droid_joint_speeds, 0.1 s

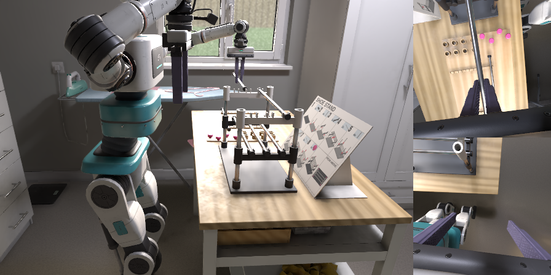R joints 140 70 -96 129 131 -110 66, 260 -279 365, 0 0 -100, 0 -100 0, 128. L joints 107 65 -92 85 95 -104 -66, 472 436 272, 0 0 -100, -100 -7 0, 12. Torso joints 390. Base. Camera 358 -1094 553, -3 93 -36, 100 4 2

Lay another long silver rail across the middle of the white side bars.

[0.01, -0.01, 0.01, -0.02, 0.01, -0.01, 0.00, 0.00, 0.34, -0.39, -0.02, -0.01, 0.26, -0.25, 0.43, 1.00, -0.006, 0.000, 0.000, 0.00]
